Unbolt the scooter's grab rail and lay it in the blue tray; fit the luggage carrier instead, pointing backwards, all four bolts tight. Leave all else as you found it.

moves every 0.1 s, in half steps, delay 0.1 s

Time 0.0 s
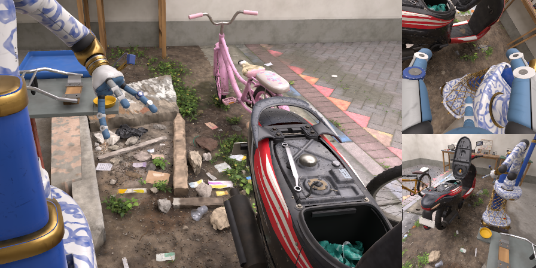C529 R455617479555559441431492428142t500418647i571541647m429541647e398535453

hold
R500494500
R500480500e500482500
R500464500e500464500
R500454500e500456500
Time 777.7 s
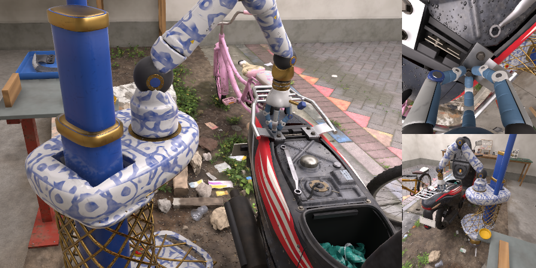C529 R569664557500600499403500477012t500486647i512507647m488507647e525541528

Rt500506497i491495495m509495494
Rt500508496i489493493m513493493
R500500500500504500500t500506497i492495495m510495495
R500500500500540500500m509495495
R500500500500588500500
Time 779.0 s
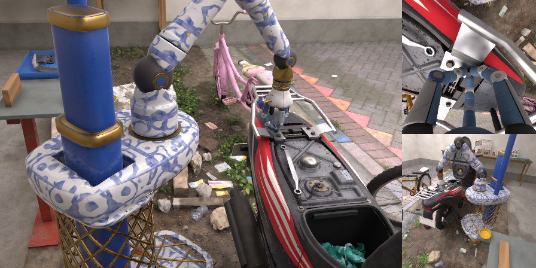C529 R570664557500600500508500600006t500488645i508504644m491507646e518541543

R499500498497620500500i492498496m510489493
R499500498498620501500e484510543
R499500498500616500500
R499500498499618498500
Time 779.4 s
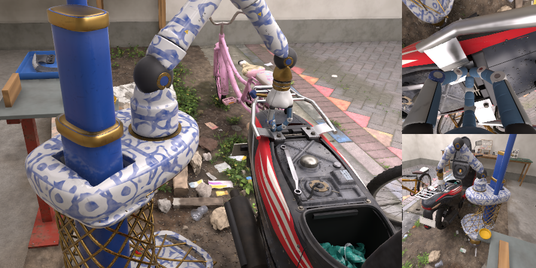C529 R570664557500600500583500555006t500488645i508505644m491507646e515542551

R499500498498618501500t500508496m510488493
R499500498498620501500
R500502500499620498500
R497502500499620498500
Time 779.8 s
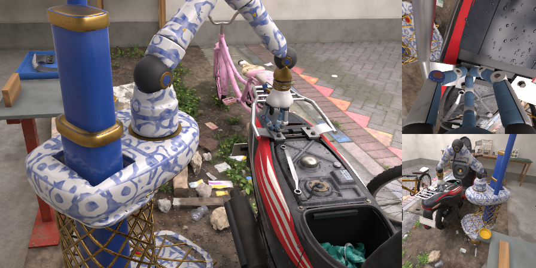C529 R570664557500600500595500469007t500487645i508505644m490506646e512545559

R497502500500618500500e483522541
R498502501498618501500
R498502501498616501500t500509495m509489492
R498502501500618500500
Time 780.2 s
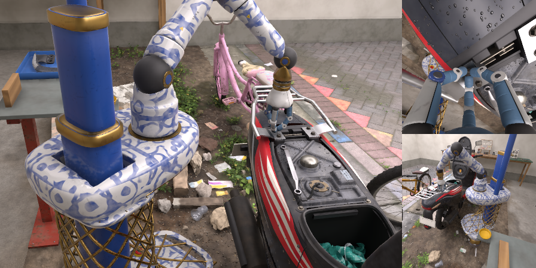C529 R570664557500600500537500407007t500487646i508506644m490505646e508550567

R498502501499620498500
R498502501499620498500
R500502503500620500500i493495496e486534536
R501502502500616500500
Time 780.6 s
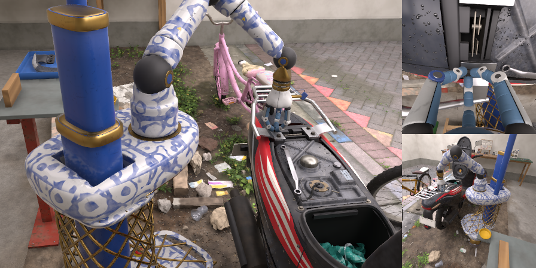C529 R570664557500600500450500414007t500487645i508507644m489505646e505556575

R501500502500580500500
R501502502500532500500t500509495i494494496m509492494
hold
Ri494492496m510494494
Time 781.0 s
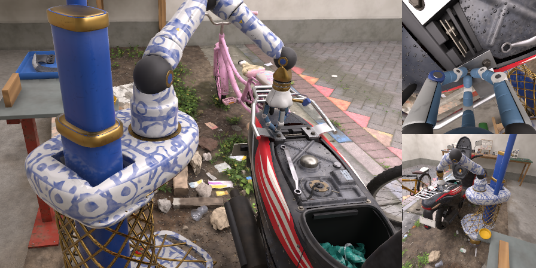C529 R570664557500600500422500437006t500488645i508508644m490503645e504559577

R500500500500500500500
Ri495491496m510494495
hold
hold
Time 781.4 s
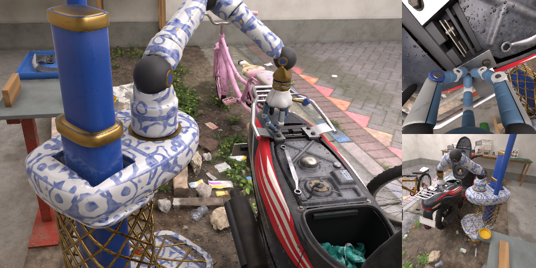C529 R569664557500600500422500438006t500488645i509507645m490503645e504558577

R500500500500500500500
Ri494491495m510496494
hold
hold
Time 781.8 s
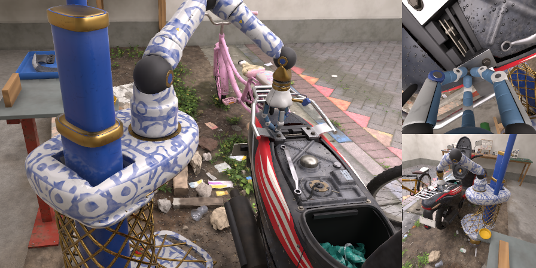C529 R569664557500600500421500439007t500488645i510506645m490503645e504558577

hold
Rt500505497i496495497m506497497
Rt500501500i499500500m501499500
Rt500499500i500501500m499500500
Rt500498500i501501500m499500500
Rt500498500i502501500m498501500
Rt500498500
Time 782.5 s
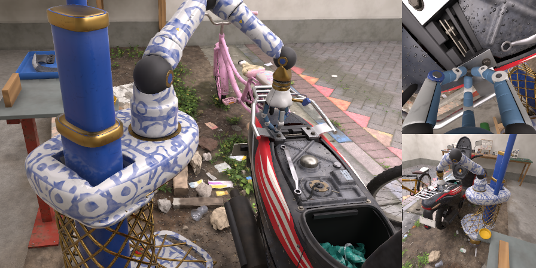C529 R569664557500600500421500438013t500485645i511508645m487505646e504558577

Rt500499500
hold
R500498500500474500500t500501500
R500494500500426500500t500499500i502500500m498501500
R500490500500392500500i503501500m498503500
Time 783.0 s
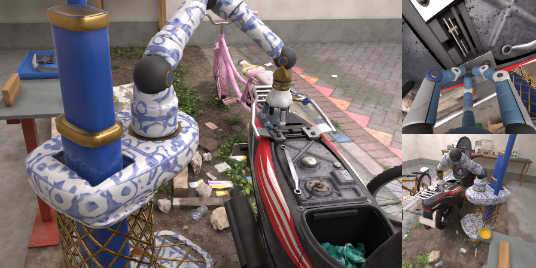C529 R569664557500600500439500421014t500485645i513508645m486505646e504556575

R500490500500382500500t500498501i503501501
R500492500501382502500t500498501m499503501e511472470
R500496500501380502500
R500498500500380500500
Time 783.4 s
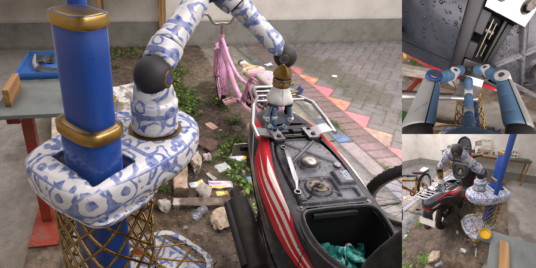C529 R570662557500600500524500403020t500482646i515509646m485509646e507550568

R500500500500380500500
R500500500501382502500
R500500500501382502500
R500498500501380502500
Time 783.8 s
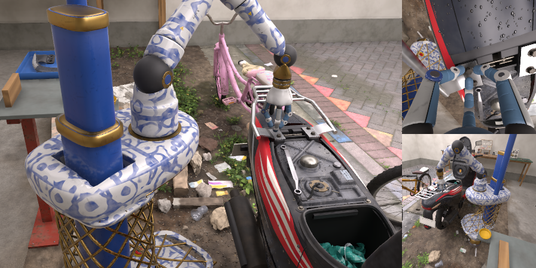C529 R570662557500600500591500458020t500482646i515509646m484509647e510545560

R500498500501382502500
R500500500501384502500e512488468
R500500500500382500500
R500500500500380500500t500499500
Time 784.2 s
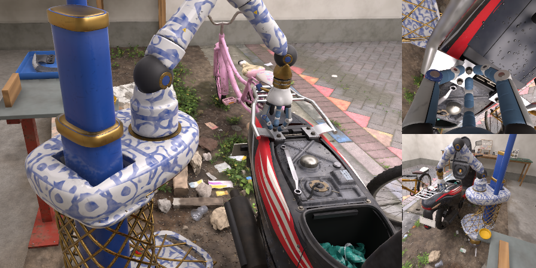C529 R569662557500600500589500545020t500482646i515509646m484509647e513542552

R500498500501382502500
R500498500501380502500
R499500498501382502500
R499500498501380502500
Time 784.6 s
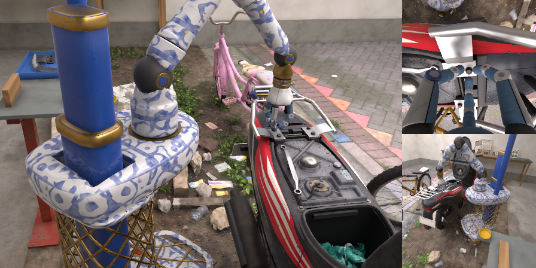C529 R569662557500600500510500600021t500481646i515509646m484509647e517540544

R500500500503384500500
R500500500502382499500e512498471
R500500500500382500500
R498500501500380500500
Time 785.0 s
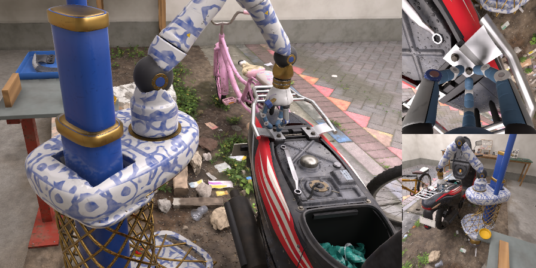C529 R569662557500600500428500569021t500481646i515509646m484509647e520539537

R499502498501382502500
R499504498501382502500
R500506500503382500500
R500506500502406499500
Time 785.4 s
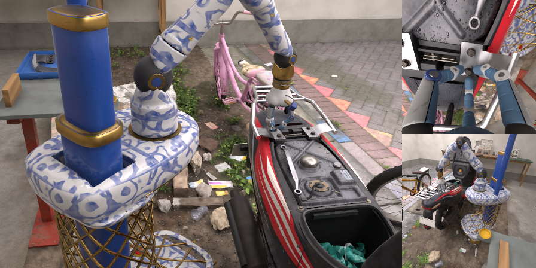C529 R569663557500600500400500498021t500481646i515509646m484509647e524540529

R500508500500452500500
Rt500504500i496498500m505497500
R500504500
Rt500504500i496498500
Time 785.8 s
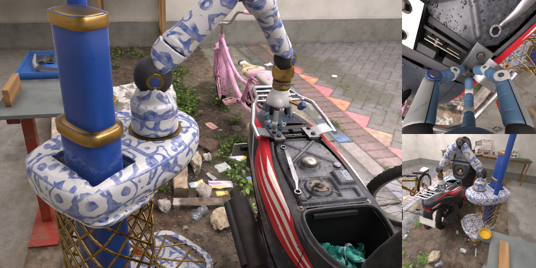C529 R569664557500600500403500476015t500484646i513508647m487508647e525541528

Rt500504500i496498500m504498500
Rt500501499i497498498m503498498
Rt500505497i492495495m508495495
Rt500509495i488493492m512493492
Rt500510495i488493492m512493492
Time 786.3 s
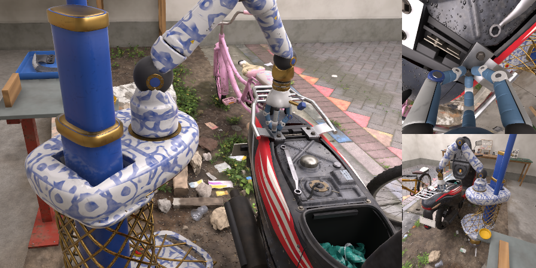C529 R569665557500600500403500477010t500486646i511506646m490506646e525541528

R500500500500522500500i488493493m511493493
R500500500500570500500m511494494e487496527
R500500500499606498500i489493494
R502500499499616498500
